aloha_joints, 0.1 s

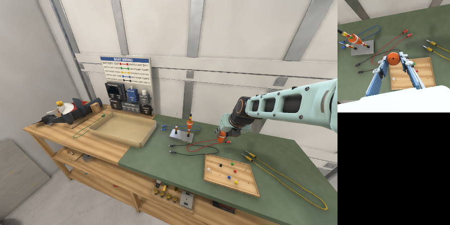R joints -33 7 -9 113 3 30 -4, 521 227 203, 46 22 -86, 44 -90 1, 38. Torso joints 277. Camera -8 188 616, 68 51 -53, 60 -80 0
[-0.574, 0.116, -0.155, 1.970, 0.056, 0.518, -0.072, 0.28, 0.277]

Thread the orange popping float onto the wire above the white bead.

[-0.629, 0.149, -0.119, 1.875, 0.021, 0.579, -0.006, 0.26, 0.277]
